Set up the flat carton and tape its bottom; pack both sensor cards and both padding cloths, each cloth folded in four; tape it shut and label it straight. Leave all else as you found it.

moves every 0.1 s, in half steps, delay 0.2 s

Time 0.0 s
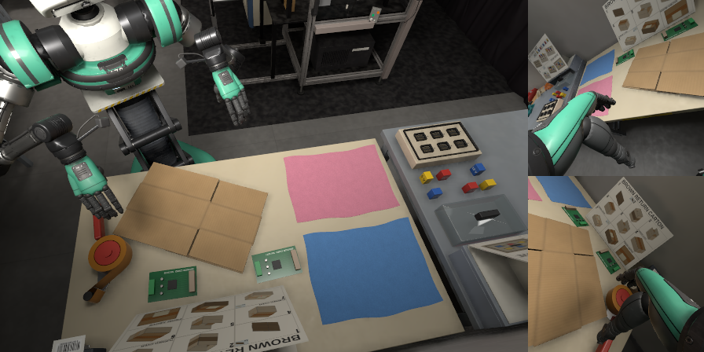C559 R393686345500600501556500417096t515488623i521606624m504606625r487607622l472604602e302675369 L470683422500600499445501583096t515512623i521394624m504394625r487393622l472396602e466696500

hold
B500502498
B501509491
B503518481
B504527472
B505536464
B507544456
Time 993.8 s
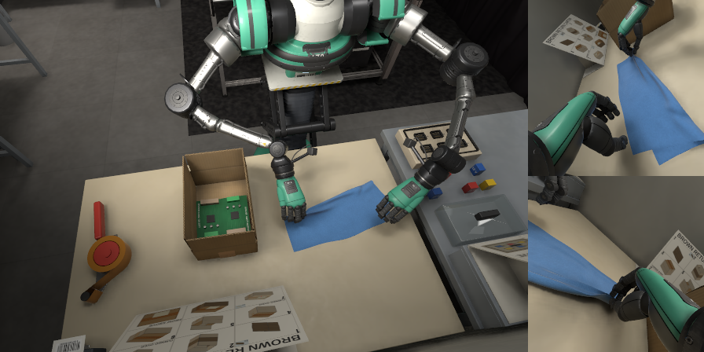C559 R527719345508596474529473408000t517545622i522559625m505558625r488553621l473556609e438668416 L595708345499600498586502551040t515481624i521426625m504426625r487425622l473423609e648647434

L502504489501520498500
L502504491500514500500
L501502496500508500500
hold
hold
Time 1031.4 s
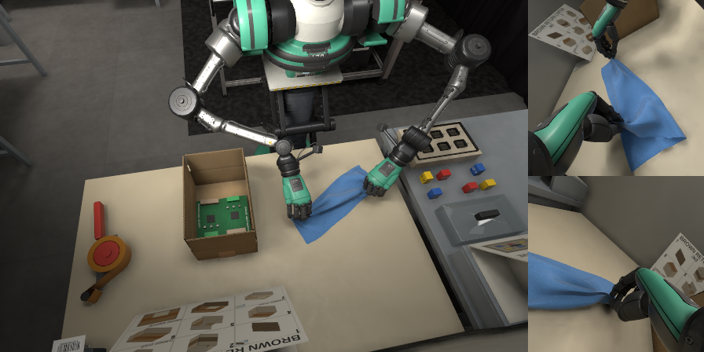C559 R531719347508596474529473408000t517545622i522559625m505558625r488553621l473556609e440670415 L588719369500600500577500564000t513458624i522447626m502450625r487453622l473451610e657649448

L506476505500492500500t503490495i498506497m501499498r500492500l499494500
L506464508500486500500t500500499i498501499m498499499r500494500l499493500
L504466511500478500500t501507500i499493500m500493500r500490500l499492500
L499474510500472500500t501515500i499486499m500487500r500489500l500487500
L496482510500468500500t501521499i499479498m500482499r500486500l499486500
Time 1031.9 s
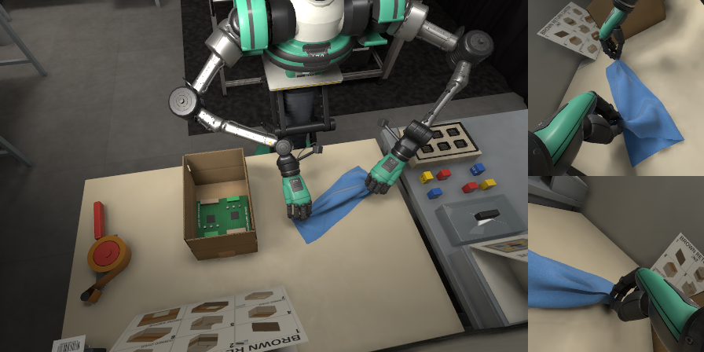C559 R531719347508596474529473408000t517545622i522559625m505558625r488553621l473556609e440670415 L589714371500600500572500569000t515459624i521445626m504447625r487447622l472445610e658648450

L496484510501468498500t500502500i500498499m500498500r500499500l501498500
L495488512501470498500t500500501i500502499m500500501r500498500l501498500
L492490512500470500500t500501500i500501500m500497500r500494500l501495500e502494501
L492494512500472500500t500508500i500493500m500491500r500490500l500491500
L494494510500476500500t500502500i500499501m500498500r500497500l500498499
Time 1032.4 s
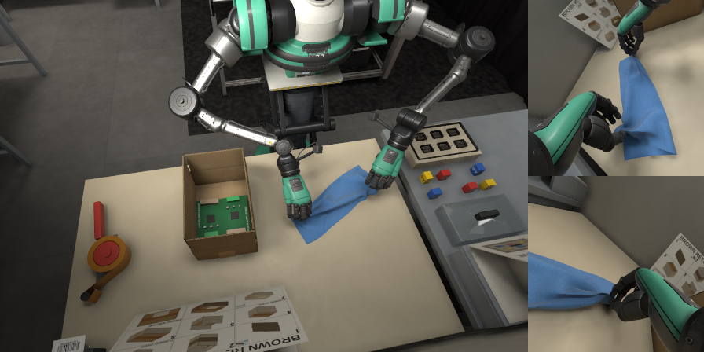C559 R531719347508596474529473408000t517545622i522559625m505558625r488553621l473556609e440670415 L588710373500600500551500586021t515471625i521435625m504436626r487437622l473435610e660646453

L493498508500482500500t500504500i500497500m500497500r500496500l500496499
L496498505500486500500i500498500m500498500
L497500503
L499500502
Lt500501500
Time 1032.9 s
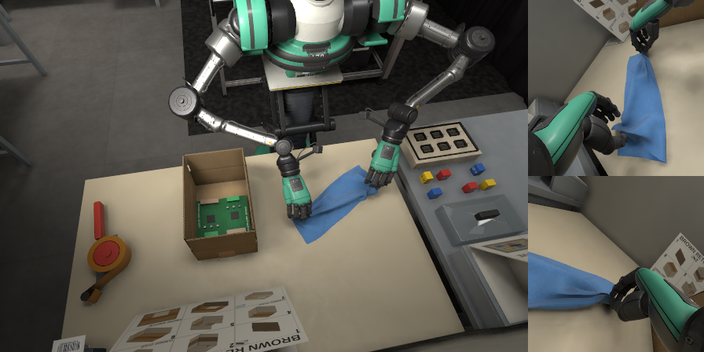C559 R531719347508596474529473408000t517545622i522559625m505558625r488553621l473556609e440670415 L587709375500600500534500594035t515478624i521428625m504428625r487428622l473426609e660647453

hold
hold
R500500500500498500500 L499500504500492500500
R500500500502496501500 L495500509500484500500t500499500i500501500r500501500l500501500
R498498499503494503500 L493500515500476500500m500501500
R498498499504492501500 L491500516500472500500i500502500m500502500r500502500
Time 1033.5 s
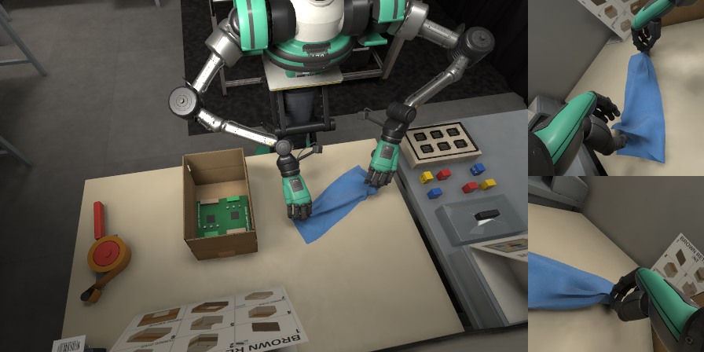C559 R531719347509596474530473409000t517545622i522559625m505558625r488553621l473556609e440670415 L587709376500600500531500595036t515479624i521428625m504428625r487427622l473425609e660647452

R500498500504492501500 L491502516500468500500t500496500i500502500
R500498500504490501500 L488502516498466499500t500499500l500501500
R500498500504490501500 L488502516498466499500t500495499i500503499m500502499
R498500499504492501500 L488502516500468500500t500501500i500501500m500501500r500501500l500502500
R500500497503492503500 L490504518500468500500t500497500i500502500m500501500e484512476
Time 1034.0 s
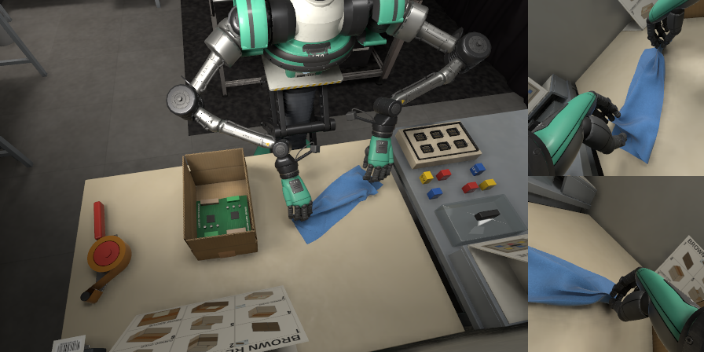C559 R531719347509597479538477410000t517545622i522559625m505558625r488553621l473556609e440668415 L584710380500600500504500600031t515476624i521430625m504429625r487429622l473427609e658650451

R501498498503492503500 L488504516501466498500t500501501i500500501r500501500e482512471
R500498500504492501500 L490506515501466498500t500495500i500502500m500501500e478516470
R500498500504490501500 L490506515500468500500t499500500i500501500m500501500r500501500l500501500e475520473
R500500500504490501500 L488510516498468499500m500501500e477522472
R500498500504490501500 L487510515498466499500t500502500i500499500
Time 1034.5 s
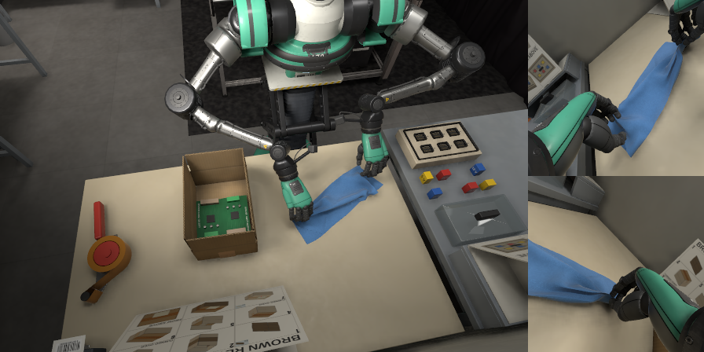C559 R531719346509598483544481413000t517545622i522560625m505558625r488553621l473556609e439666414 L582711384500600500474500597026t515473624i521432625m504431625r487430622l473428609e654654444

R500500500505488504500 L486522517498466499500
R498500499505486504500 L486534517498468499500
R500500500504488501500 L488542514501476498500
R500498500503492500500 L495538506501484498500
R501498498502496501500 L499530502
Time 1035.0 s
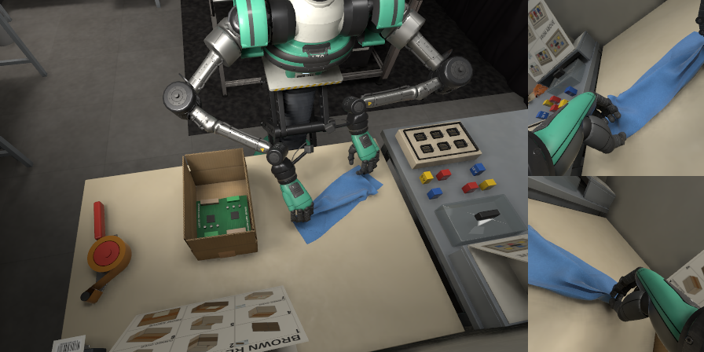C559 R531719347508599487554485417000t517545622i522560625m505558625r488553621l473556609e439664413 L579717388501600499447501585028t515474624i521432625m504432625r487431622l473429609e647661438

L500522503
hold
L500504500
hold
hold
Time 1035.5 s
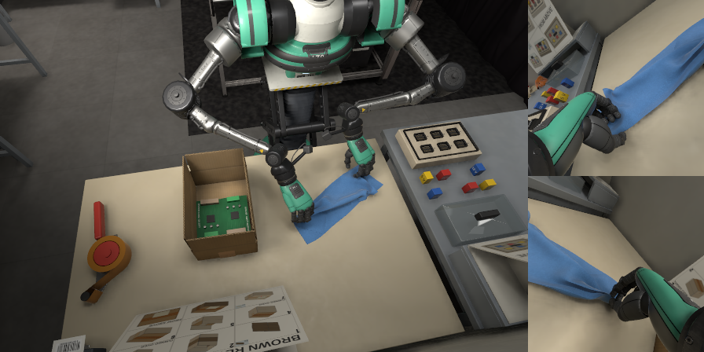C559 R531719346508599489556486418000t517545622i522560625m505558625r488553621l473556609e439663412 L578723389501600499443501582028t515474624i521432625m504432625r487431622l473429609e644665437

hold
L502502501498500499500
L502506501
L499510502497500500500
L499510502497500500500
L500510500498500499500
L500510500
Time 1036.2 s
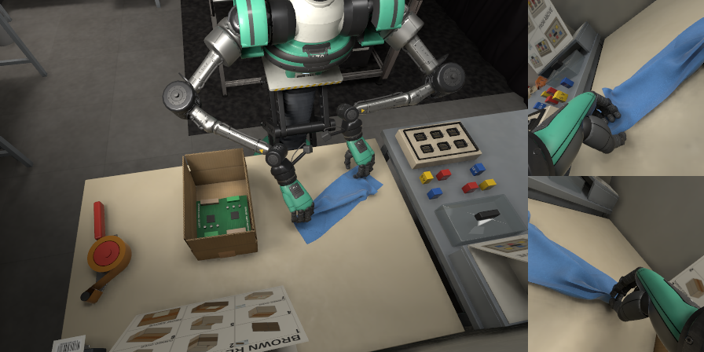C559 R531719346508599489556486418000t517545622i522560625m505558625r488553621l473556609e439663412 L578724389501600498443502582028t515474624i521432625m504432625r487431622l473429609e644666438

R500500500 L500508500
L503506500i500501500
hold
hold
L502504501t501500501
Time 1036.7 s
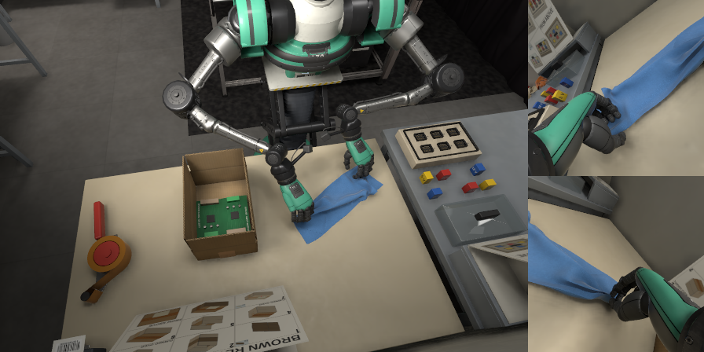C559 R531719347508599489556486418000t517545622i522560625m505558625r488553621l473556609e439663412 L578724389502600498443503582028t514474624i521432625m504432625r487431622l473429609e644666438

hold
Lt501499500i500501500r500504500l500504500
Lt500499500m500501500r500502500l500502500
Lt500498500m500501500r500504500l500504500
Lt501491498i500504499m500502499r500504500l500504500
Lt502483496i500508498m500503499
Lt503474491i500513496m500506498r500503500
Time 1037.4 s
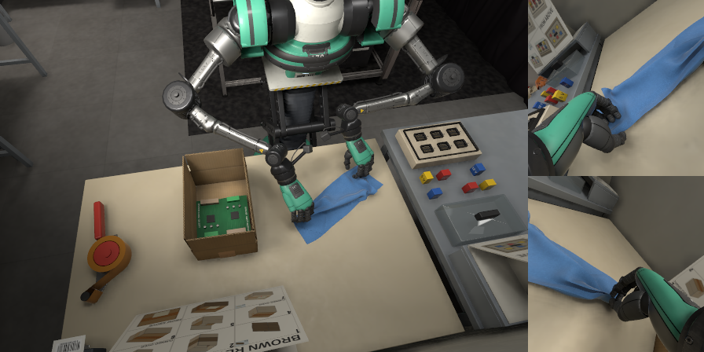C559 R531719347508599489556486418000t517545622i522560625m505558625r488553621l473556609e438663412 L578724389502600498443503582026t515474625i521433625m504433625r487434622l473432609e644666438

Lt502481493l500502500
L500504500t500492497i500506499r500502500l499502500
Lt499499500i499503500m500501501r500502500l499503500
Lt499502501i500501500r500503500
Lt499504502i500500501m500500501l500502500
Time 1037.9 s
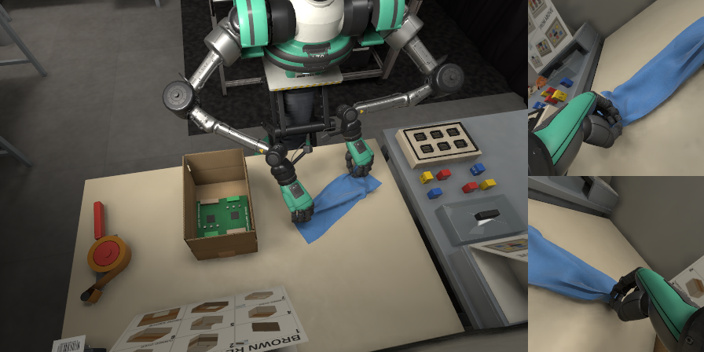C559 R531719347508599489556486418000t517545622i522560625m505558625r488553621l473556609e438663412 L578725389502600497443503582001t517456620i521442623m504438623r487439622l472437609e644666438

L500506500t499505503i500499501r500502500l500502500
Lt499506502i500498501m500499501
Lr500502500l500502500
Lt500503501r500501500l500501500
Lt500504501i500497501r500498500l500498501
L500504503t500506501i500496501m500499501r500495500l500495500
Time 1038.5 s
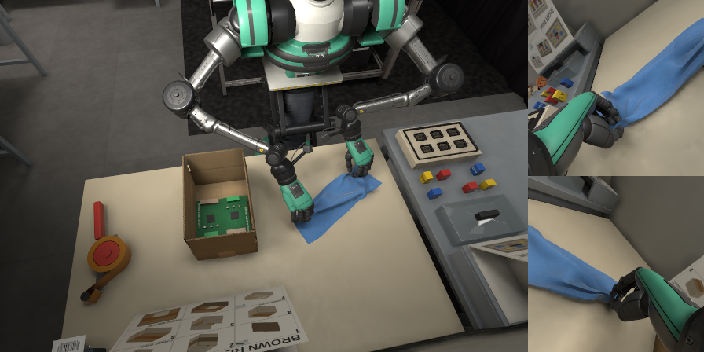C559 R531719347508599489556486418000t517545622i522560625m505558625r488553621l473556609e439663412 L578725389502600497443504582007t516462623i521442624m504439624r487442622l472440609e643666438

Ll500495500
Lt499504501i500497501m500501501r500498500l500498500
Lt499503502m500501501
Lt499503502i501498502
L500506500
Lt499504501
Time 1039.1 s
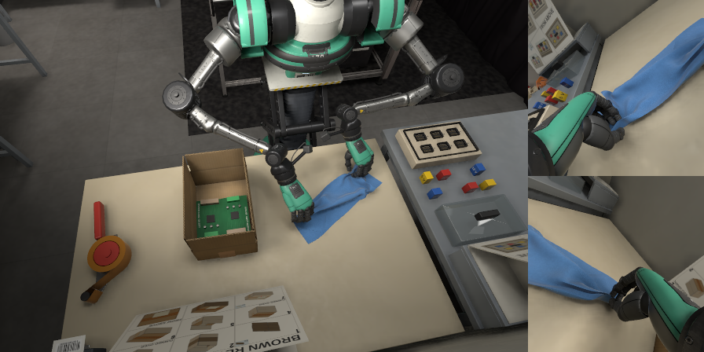C559 R531719347508599489556486418000t517545622i522560625m505558625r488553621l473556609e438663412 L578725389502600497443504582012t515466624i521440625m504439625r487438622l472436609e643666438

Lt499504501
Lt499505501
L500500500500500500500i500497500
L502502501
L502502501t500495500i500506500m500505500r500506500l500505500
Lt501493500i500506500
Lt500492499i500507499m500506499r500506499l500506500
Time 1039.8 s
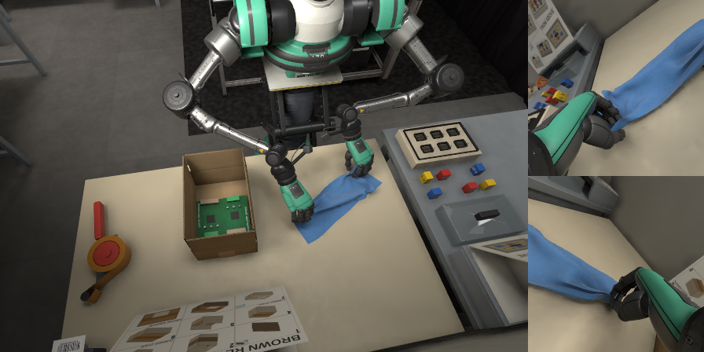C559 R531719347508599489556486418000t517545622i522560625m505558625r488553621l473556609e438663412 L578724389502600497443504582016t514469625i521438626m504439625r487438622l472436609e644666438

Lt500493499i500507499m500506499r500506499l500506500
Lt500493500m500505500r500506500l500506500
Li500505500m500504501l500506500
Li500506499m500505500r500505500l500506500
Lt500498498i499507498m500507499
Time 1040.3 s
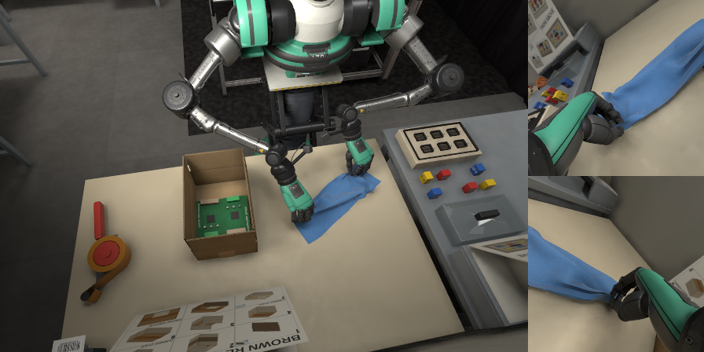C559 R531719347508599489556486418000t517545622i522560625m505558625r488553621l473556609e438663412 L578724389502600497443504582000t515462625i522446626m504447625r487448622l472445609e644666438

Lt502479493i498511496m500506497
Lt504464484i497518492m501509495
Lt506452475i497524488m501511493
hold
Li495522489
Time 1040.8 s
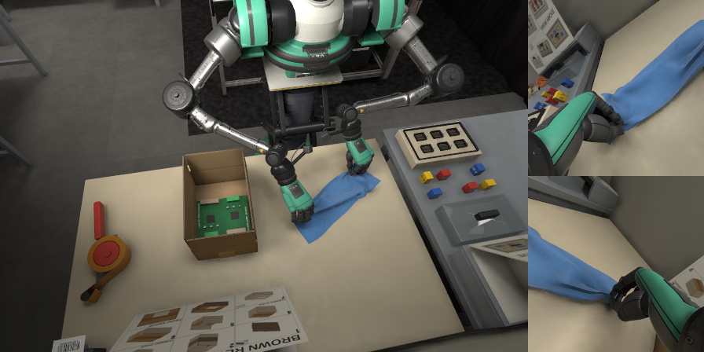C559 R531719346508599489556486418000t517545622i522560625m505558625r488553621l473556609e438663412 L578724389502600497443504582000t514461626i522448626m503449626r487453622l472451609e644666438

Li496523488
R500498500502498501500 L500496500502498501500
R500496500505494504500 L501486498504496501500i497524488
R501492498508492507500 L501472498506494502500
R503486497510492506500 L501460498505492504500
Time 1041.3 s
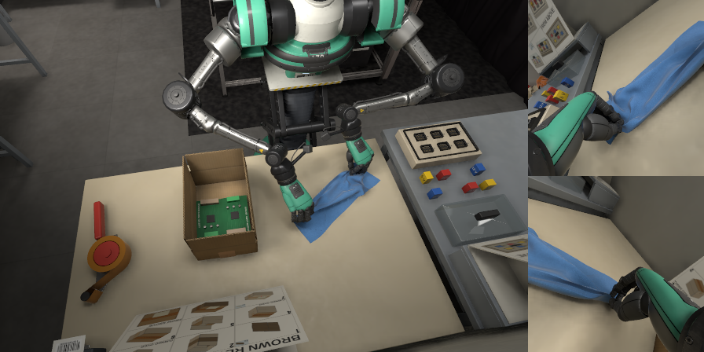C559 R531719347507599489557487419000t517545622i522560625m505558625r488553621l473556609e439663412 L578724389502600498443503582000t512457625i522448626m501448626r487453622l472451609e644666438

R503476497510492506500 L503454497503492503500
R505466497508492507500 L507452495500492500500
R507460495506492505500 L507452492500492500500
R507456492506494505500 L508454491500492500500e501480487
R505454491 L506454487
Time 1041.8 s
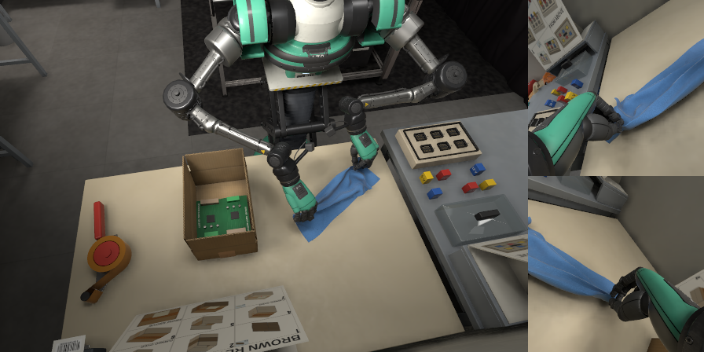C559 R532713346502600497563497423000t517545622i522560625m505558625r488553621l473556609e441659409 L579713388500600500437500578000t512457625i521448626m501448626r487453622l472451609e644664436

R502454491502500501500 L506456484
R499456489500502500500 L504456483500502500500
R498456487502504501500 L504456483500504500500
R498458487502506501500 L504458480500504500500
R499458486500506500500 L505460476500504500500
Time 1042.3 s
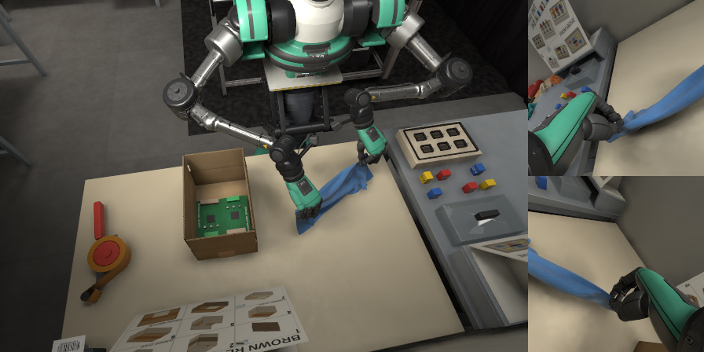C559 R532702344500600499564499423000t517545622i522560625m505558624r488553621l473556609e442655406 L580702384500600500436500577000t512457625i521448626m501448626r487453622l472451609e644659434

R498460485500506500500e504480493 L505460473500506500500
R498460485500506500500 L506460471500506500500
R499462483500506500500 L508462473500506500500
R500466482500506500500 L508466473500506500500
R501466480500506500500 L509466468500506500500
